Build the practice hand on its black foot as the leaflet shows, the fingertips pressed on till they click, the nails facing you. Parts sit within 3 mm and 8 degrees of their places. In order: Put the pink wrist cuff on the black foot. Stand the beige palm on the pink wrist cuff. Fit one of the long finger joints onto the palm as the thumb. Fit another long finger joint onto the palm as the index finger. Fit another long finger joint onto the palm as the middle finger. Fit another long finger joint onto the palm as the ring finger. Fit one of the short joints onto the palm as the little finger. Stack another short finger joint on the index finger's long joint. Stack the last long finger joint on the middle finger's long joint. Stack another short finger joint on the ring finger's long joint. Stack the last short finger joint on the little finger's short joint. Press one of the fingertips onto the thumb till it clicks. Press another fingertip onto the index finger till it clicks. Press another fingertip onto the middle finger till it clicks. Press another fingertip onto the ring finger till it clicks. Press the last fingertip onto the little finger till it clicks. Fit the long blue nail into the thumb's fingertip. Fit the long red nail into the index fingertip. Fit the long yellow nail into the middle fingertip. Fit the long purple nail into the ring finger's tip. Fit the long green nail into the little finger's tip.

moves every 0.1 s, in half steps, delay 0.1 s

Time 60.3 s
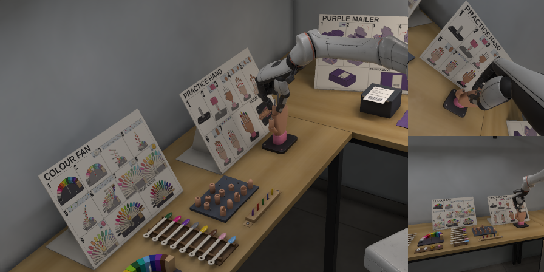C531 R546761724508598515417498556004t522548676i523582678m509564589r485560580l469559573e636684621

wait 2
Rt500505499i500496499
Rt501500500i500499500
R502498500t500499500i500501500
Rt500498500i500502500
Rt500498500i500502500
R502494498t500497500i499503500
R499478494500502502500t500492500i499509500m500498506r500500504l501498503
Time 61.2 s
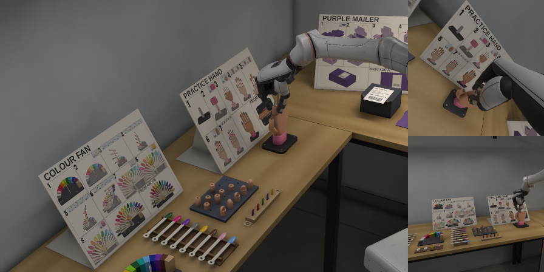C531 R546761724508598515417498556008t522546677i523584678m509564589r485560580l469559573e636684621

R492464487500504502500t500490500i499512500m500499505r500498505l501496505
R473470464498510502500t500493500m500498510r500497510l501498507
R450484440495516503500m500500507l500499504
R438496426497520506500t500499500m499501506r500500505l501500503
R435506419497522506500m499501505r500500503l500500502
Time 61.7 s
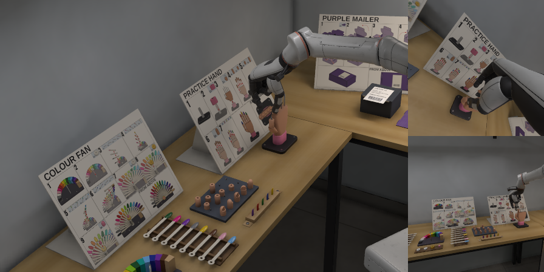C531 R538756714507599512423497564022t521536677i522597678m509562599r485557589l469556579e636683618

R436514417495524507500r500500503l501500502
R435516421493526507500r500500503l500500502
R437518422493528507500m500500502r500500502l501500502
R435524419493528507500m500499502l501500502
R437526422495528509500l501500502
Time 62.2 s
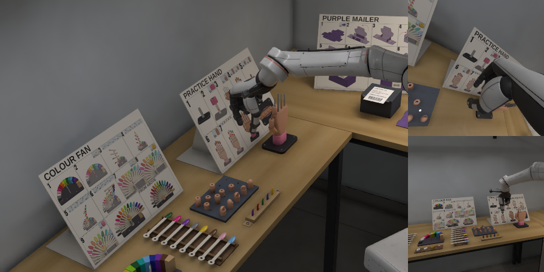C531 R519760692503600506442497581023t521536677i522597679m509563604r486558593l469556583e631684614

R439530424495528509500
R439534424493528507500m500500501
R440540426493526507500
R442548427493524507500
R447552433495524507500
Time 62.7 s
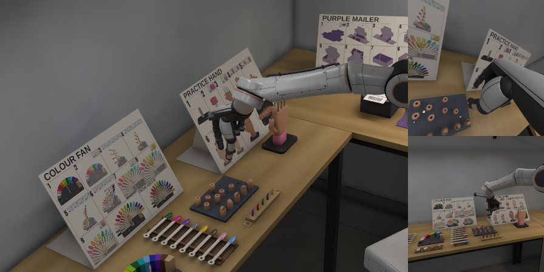C531 R501770671496600501465498594023t521536677i522597679m509562605r486557594l470556584e618688611

R456560445495520505500
R470562459495516505500
R485550478497510504500
R495534491498504502500
R500516498
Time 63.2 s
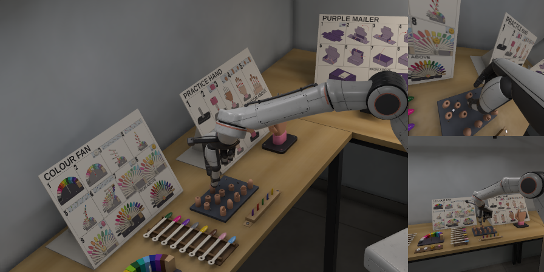C531 R492786660493600499480500598023t521536677i522597679m509562605r486557594l470556584e606694609

hold
hold
hold
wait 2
R502506500t500505500i499494500
R502514500
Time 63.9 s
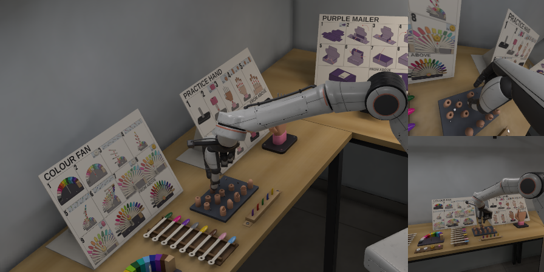C531 R492787660492600498480500598022t521536677i522597679m509562605r486557594l470556584e605695610

R502520502t500505500i500493500
R502518500t500504500i501492499
R504512501t500504500i501493500
R502506498t500504500i501494500
Rt500504500i500495500
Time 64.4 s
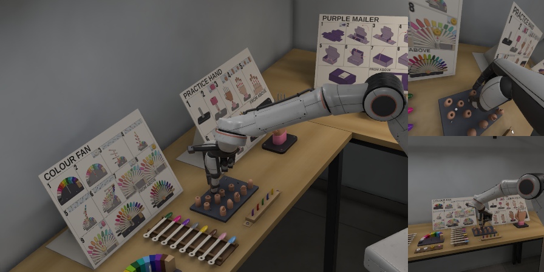C531 R492792661492600498480500598009t522543677i522586678m509562605r486557594l470556584e604695610

Rt499504500i500494500
Rt499505500i500494500
R504498501t500502499i500497499
Rt501506498i501494497m500500497r500500498l500500498
Rt502510497i502490496m500499495r500500496l501500496
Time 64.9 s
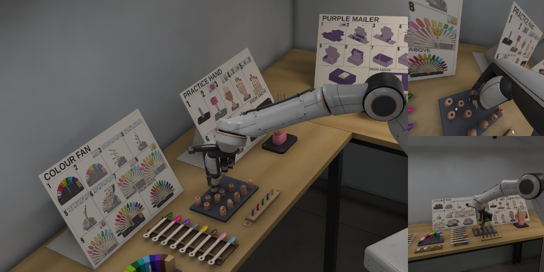C531 R492792660492600498480500598005t521546677i522582679m509562605r486557594l470556584e604695610

R502496500r500500496
R502484500t501511497m500500495r500500496l501501496
R502468500m500500495r500500496l501501496
R507446505500494500500r500501496
R516430515500488500500i501490497m500500496r500501496l500501497
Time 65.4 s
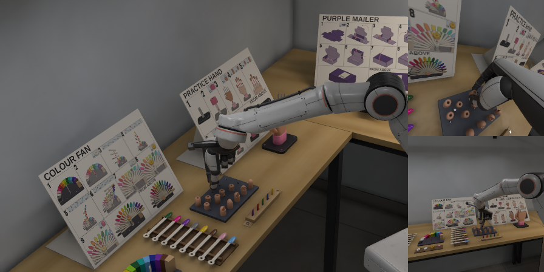C531 R492788661492600498480500598003t522547676i523581678m509562598r486557587l470557578e605695610

R528418530500484500500m500500496r500501496l500501497
R538418544500482500500
R547422554500480500500m500500496r500501496l500501497
R552430558498480500500
R555436563498480502500m500501497r500502497l500501498
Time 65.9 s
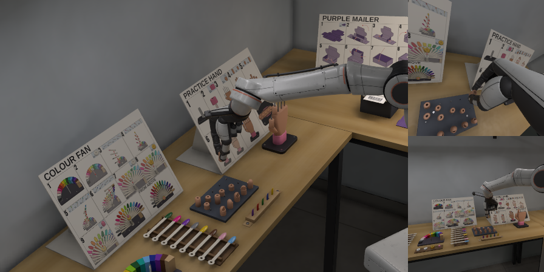C531 R501767671493600497464500593003t522547676i523581678m509562592r486558582l469558574e618688611

R557440567500478502500
R560444570500476500500m500502498r499502499
R560448570500476500500
R560452570502478500500
R562454572502478500500
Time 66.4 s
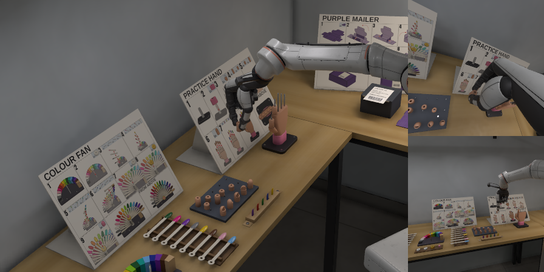C531 R516752690494600495444501583005t522547676i523581678m509564590r486560580l469559572e630684614

R564458572500476500500
R566460575500476502500
R566464575500478502500
R566468575500480500500
R567472577500480500500
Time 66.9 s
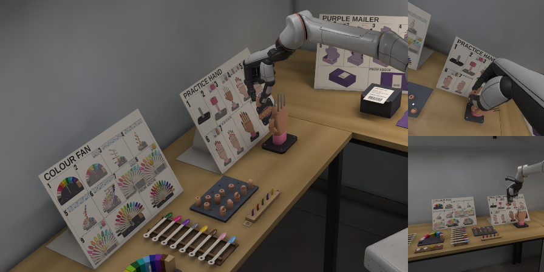C531 R535741712494600493426500568005t522547676i523581678m509564590r486561580l469559572e635684621

R565478577500480500500
R560486570500484500500
R552496558500488500500
R533510533500492500500
R516520515
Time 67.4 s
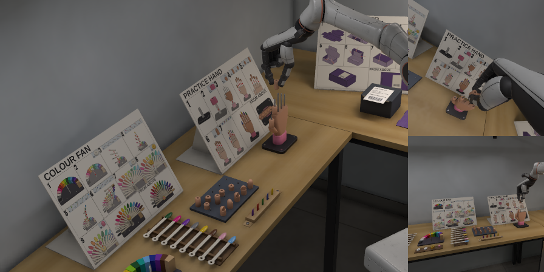C531 R549738728495600492418500557005t522547676i523581678m509564590r486561580l469559572e635687630

R504516501
hold
hold
hold
hold
hold
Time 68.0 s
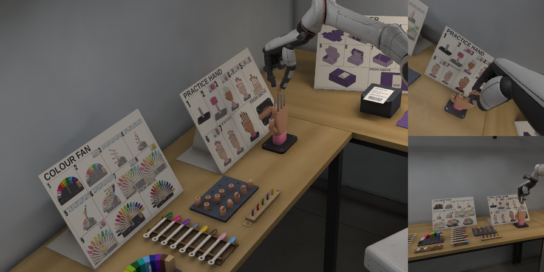C531 R550741729495600492417501556005t522547676i523581678m509564590r486561580l469559572e635687631

R502498500
hold
hold
R502498498
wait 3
Rt500509498
hold
hold
R503502496504500499500
R501506494506500499500
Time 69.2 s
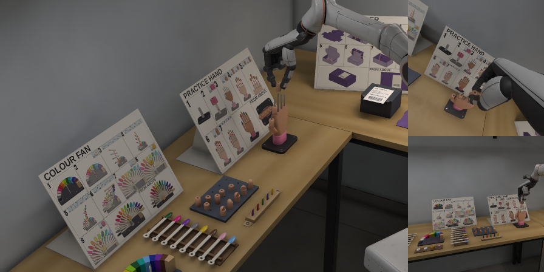C531 R550741729496600493417500556005t522547677i523581678m509564590r486561580l469559572e635687631

R501510496
R500516498
R502526500
R502530498
R502532498
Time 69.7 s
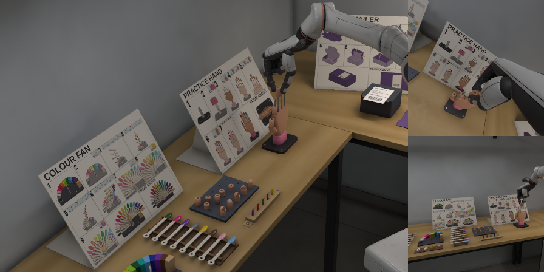C531 R549747729496600495417500556005t522547677i523581678m509564590r486561580l469559572e636687630

R502532498
R502532498
R502532498
R502532498
R502528500
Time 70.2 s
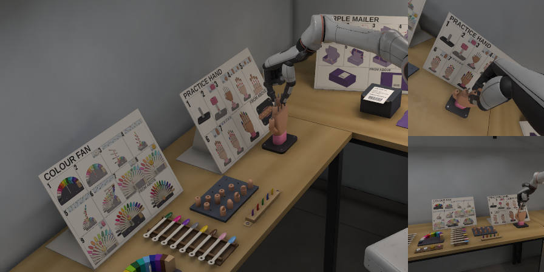C531 R550756729496600495417500556005t522547677i523581678m509564590r486561580l469559572e636687629

R502522500
R502516498
hold
hold
hold
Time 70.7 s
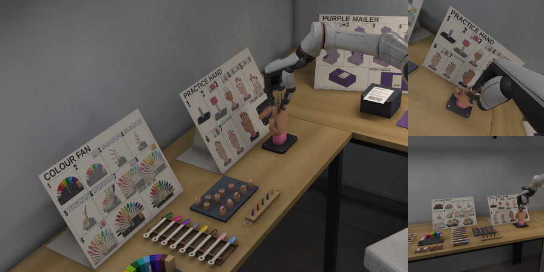C531 R550761729496600495417500556005t522547677i523581678m509564590r486561580l469559572e636687630

Rt500507498i501493498
R502496498t500502499i500497499
Rt500499500i500501500
Rt500499500i500501500
Rt500498500i500502500
R500494498t500498500i500502500
R499480494t500495500i499507500m500499502r500499502l500499502
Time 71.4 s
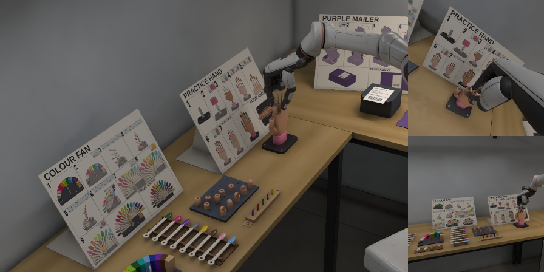C531 R550761729496600495417500556008t522545677i523583679m509564590r486561580l469559572e636687630

R492466485500502500500t500490500i499513500m500501505r500498506
R474470458500508500500t500492500i499512500m500499507r500498505l501497507
R458484429502514498500t500496500m500498511r500498509l501499505
R448496413502516498500l502497505
R443502408502518498500m499501505r500499506l501498504
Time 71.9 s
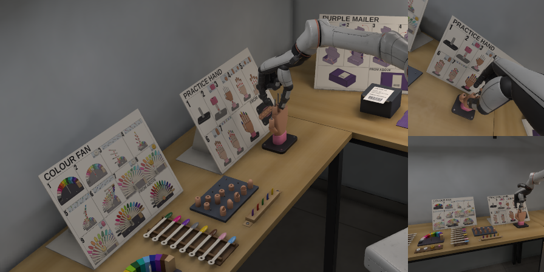C531 R544755720496600495421500561023t521535677i522596678m509563597r486558586l469556578e637685623

R441510408500520498500m499500503l501498504
R443512408500520498500m500500503r500500503
R445514409500520498500l500501502
R443516408500522498500m500500502
R443522408500522498500l500501501
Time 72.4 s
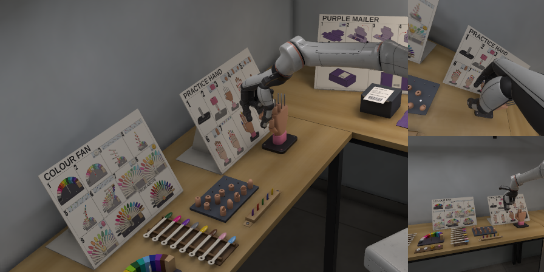C531 R528758695497600497434500575023t521536677i522598679m509562604r486557593l470554583e637682613

R445524411500522498500
R445526411500522498500
R445528411500522498500
R446532413500520498500
R446538413500520498500
